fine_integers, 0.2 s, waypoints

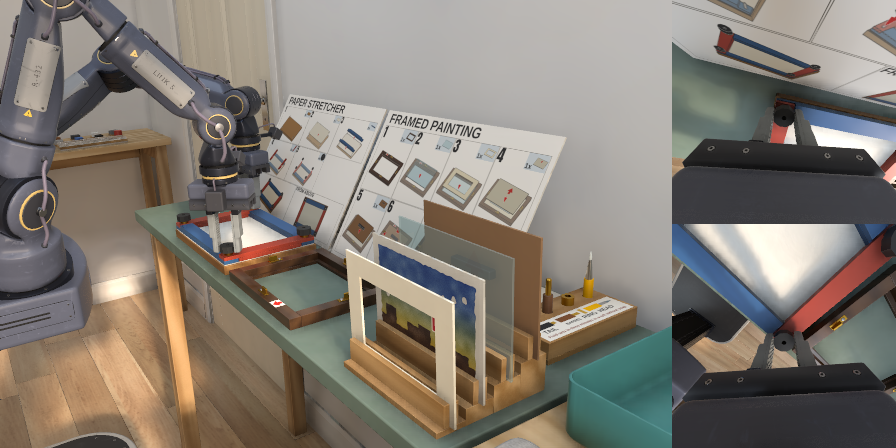R 393 -276 53, 0 0 -100, 77 -64 0, 28. L 552 -27 52, 0 0 -100, 14 -99 0, 28. Base. Camera -2 -1338 440, 48 82 -31, 85 -52 -5
39271,-27557,5346,-28447,-13309,-27,2836,55203,-2661,5219,-31332,-2180,51,2822,0,0,0

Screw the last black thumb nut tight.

39173,-27689,5364,-30433,-7912,105,3836,55339,-2481,5338,-31196,3565,66,3822,8,-1,-1
